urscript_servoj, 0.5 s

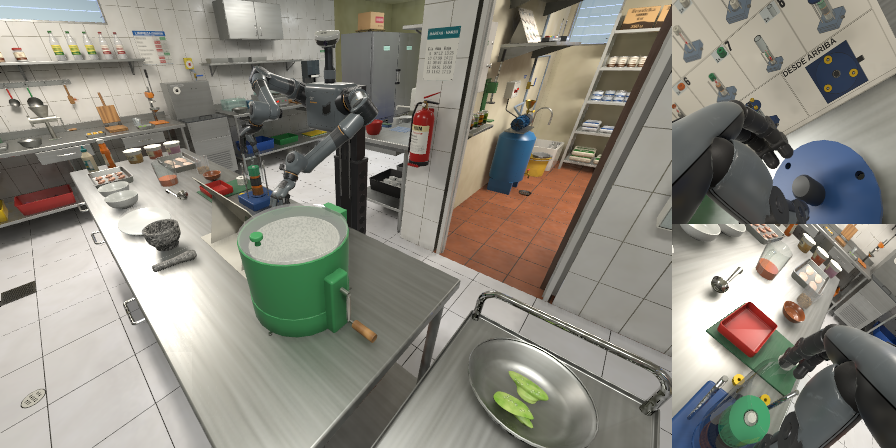R joints 111 24 -103 81 103 -101 156, 584 -18 271, -1 1 -100, 8 -100 -1, 79, tips 16 2 124, 28 98 125, 6 97 125, -13 41 58. L joints 71 68 -104 99 35 -40 93, 639 272 82, 0 0 -100, -99 -17 0, 44, tips 17 -16 123, 26 -77 125, 6 -77 125, -13 -40 66. Torso joints 789. Base. Camera 1234 1224 656, -60 -61 -51, -70 71 -3
servoj([1.9295, 0.4111, -1.8013, 1.4097, 1.8009, -1.7580, 2.7245]) # right
rq_move(46) # right
set_thumb([0.016, 0.002, 0.124]) # right
set_index([0.028, 0.098, 0.125]) # right
set_middle([0.006, 0.097, 0.125]) # right
set_ring([-0.013, 0.041, 0.058]) # right
servoj([1.2353, 1.1848, -1.8090, 1.7237, 0.6045, -0.7033, 1.6229]) # left
rq_move(138) # left
set_thumb([0.017, -0.016, 0.123]) # left
set_index([0.026, -0.077, 0.125]) # left
set_middle([0.006, -0.077, 0.125]) # left
set_ring([-0.013, -0.040, 0.066]) # left
set_torso([0.789])
set_base([0.000, 0.000, 0.0000])

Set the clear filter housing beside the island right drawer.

servoj([2.1441, 0.4215, -1.8860, 1.3657, 1.9897, -1.7741, 2.6102]) # right
rq_move(86) # right
set_thumb([0.019, 0.032, 0.122]) # right
set_index([0.027, 0.084, 0.127]) # right
set_middle([0.006, 0.081, 0.124]) # right
set_ring([-0.013, 0.041, 0.057]) # right
servoj([1.2378, 1.1873, -1.8089, 1.7273, 0.6067, -0.7052, 1.6215]) # left
rq_move(137) # left
set_torso([0.788])
set_base([0.000, 0.000, -0.0001])
